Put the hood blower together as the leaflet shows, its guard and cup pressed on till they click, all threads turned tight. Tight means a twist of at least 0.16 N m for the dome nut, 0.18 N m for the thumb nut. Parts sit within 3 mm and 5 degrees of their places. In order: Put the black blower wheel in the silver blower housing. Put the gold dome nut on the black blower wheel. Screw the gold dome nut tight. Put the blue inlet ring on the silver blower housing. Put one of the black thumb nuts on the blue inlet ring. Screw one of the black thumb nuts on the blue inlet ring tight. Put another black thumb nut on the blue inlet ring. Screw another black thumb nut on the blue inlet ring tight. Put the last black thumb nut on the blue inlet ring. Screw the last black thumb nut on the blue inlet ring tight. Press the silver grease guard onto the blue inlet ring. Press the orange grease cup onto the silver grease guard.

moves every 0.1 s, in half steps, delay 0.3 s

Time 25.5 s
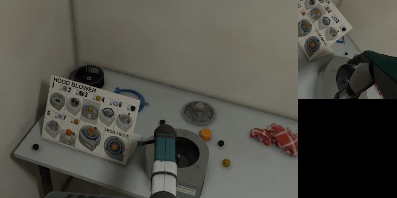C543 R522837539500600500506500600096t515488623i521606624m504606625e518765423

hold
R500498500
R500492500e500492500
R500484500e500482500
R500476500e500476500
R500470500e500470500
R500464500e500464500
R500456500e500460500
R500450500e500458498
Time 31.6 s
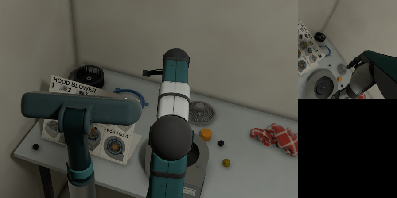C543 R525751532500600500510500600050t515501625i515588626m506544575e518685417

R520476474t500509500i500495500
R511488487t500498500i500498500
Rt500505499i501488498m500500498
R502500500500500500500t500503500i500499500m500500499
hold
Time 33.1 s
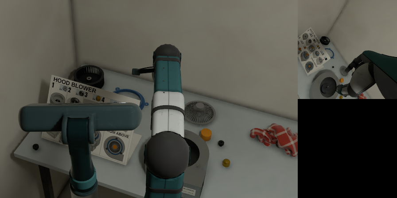C543 R512741523500600500501500600026t515519625i515575626m506544574e515685405

B500500575
B500500573
B500500569
B500500562
B500500554
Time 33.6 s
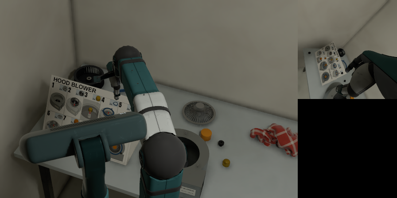C543 R478741516500600500473500596026t515519625i515575626m506544574e513685405

B500500544
R502498501 B500500532
B500500520
B501500508
R502500501 B505500501
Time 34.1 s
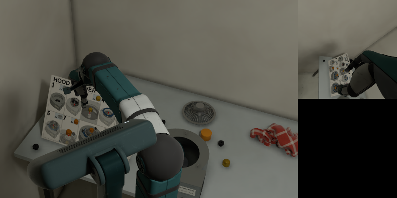C543 R454741506500600500453500588026t515519625i515575626m506544574e512685404

B512500500
B522500500
B531500500
B539500500
B546500501
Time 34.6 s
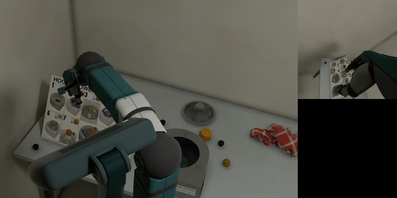C543 R450741507500600500451500587026t515519625i515575626m506544574e510685405

B553500501
B558500501
B563500501
B566500501
B568500501
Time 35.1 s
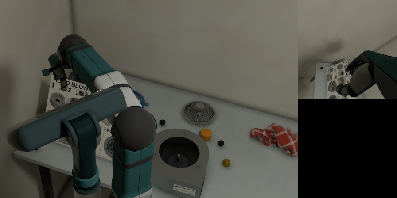C543 R435741527500600500451500587026t515519625i515575626m506544574e497685424

B568500501
B567500502
B565500502
R501500498 B563500501
B558500501
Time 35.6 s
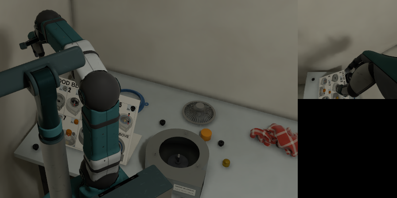C543 R413741557500600500451500587026t515519625i515575626m506544574e476685454

B552500501
B545500501
B538500501
B530500501
B521500500
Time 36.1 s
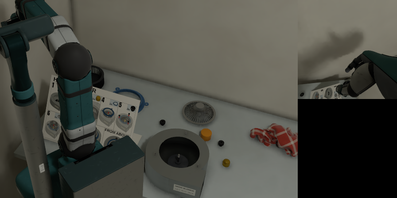C543 R394741583500600500450500587026t515519625i515575626m506544574e457685481

B512500500
B504500497
B500500488
B499500474
R501500503 B500500459
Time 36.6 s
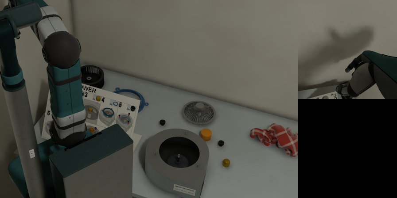C543 R386741593500600500450500587026t515519625i515575626m506544574e448685493

B500500447
R502500501 B500500437
R503500499 B500500432
B500500430
B499500431
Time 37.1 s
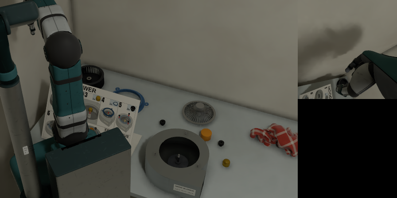C543 R402741601500600500463500593026t515519625i515575626m506544574e449685493

B500500436
B500500445
B500500456
B500500469
B500500484
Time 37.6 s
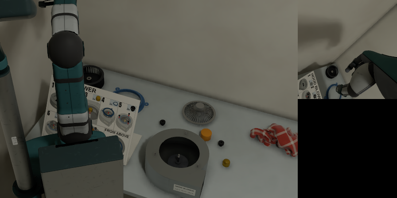C543 R433741610500600500488500599026t515519625i515575626m506544574e450685494

R498500500
hold
hold
hold
hold
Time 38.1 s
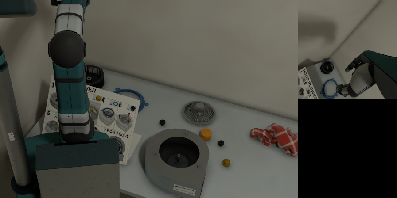C543 R443741611500600500496500600026t515519625i515575626m506544574e451685494

R500504500
R500518500e500518500
R500534500e500536500
R500546500e500544500
R500552500e500542500
R500546500e500540500
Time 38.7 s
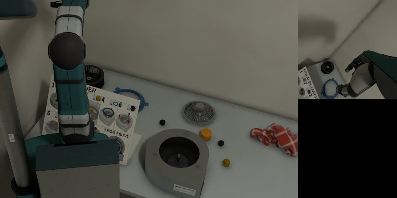C543 R442744611500600500496500600026t515519625i515575626m506544574e451686494

R500538500e500540500
R502538500e500540500
R502536500e500540500
R500524500e500538500
hold
